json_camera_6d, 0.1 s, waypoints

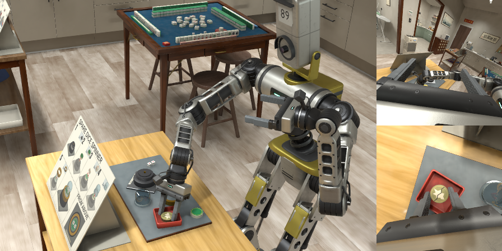R -70 302 1742, -21 95 21, -83 -29 47, 43. L 201 -50 1496, -88 -20 44, 47 -54 70, 110. Base. Camera 1155, 3 -87 -49
{"right": {"position": [-0.070, 0.302, 1.742], "rotation": [-0.508, 0.076, -0.858, -0.834, -0.291, 0.468], "gripper": 0.043}, "left": {"position": [0.201, -0.050, 1.496], "rotation": [-0.097, -0.821, -0.563, 0.469, -0.537, 0.701], "gripper": 0.110}, "base": [0.000, 0.000, 0.000]}

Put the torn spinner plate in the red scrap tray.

{"right": {"position": [-0.070, 0.302, 1.742], "rotation": [-0.516, 0.065, -0.854, -0.828, -0.294, 0.478], "gripper": 0.053}, "left": {"position": [0.201, -0.049, 1.496], "rotation": [-0.097, -0.821, -0.563, 0.469, -0.537, 0.701], "gripper": 0.110}, "base": [0.000, 0.000, 0.000]}
